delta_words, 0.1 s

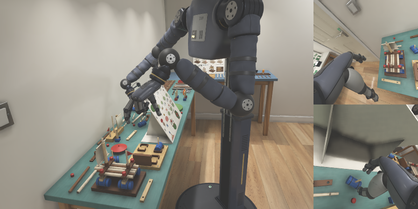R -145 523 1328, 0 100 0, 75 0 -66, 46, tips 15 16 124, 24 77 126, 7 77 125, -10 41 66, -22 39 59. L -68 291 707, 0 100 0, 94 0 33, 96, tips 15 12 123, 24 -105 124, 6 -106 125, -10 -40 66, -22 -39 60. Base. Camera 620, -2 33 94, 100 7 0

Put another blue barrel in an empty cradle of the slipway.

R right 1 down 2 away 2 tipaway 0t500500500m500500500r500500499l500500500 L right 0t500500500i500500500m500500500r500500501l500500500 B500500500
